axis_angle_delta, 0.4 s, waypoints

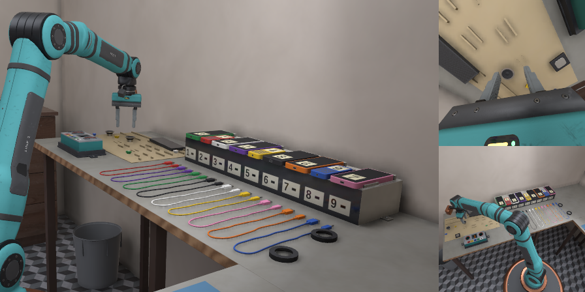R 447 671 75, -2 3 -100, -100 9 2, 50. Camera 289 -1099 360, 29 94 -20, 96 -29 5

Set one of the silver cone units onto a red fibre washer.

position: 1.8 2.6 -1.6; rotation: -0.48 -0.26 -0.84 4.3
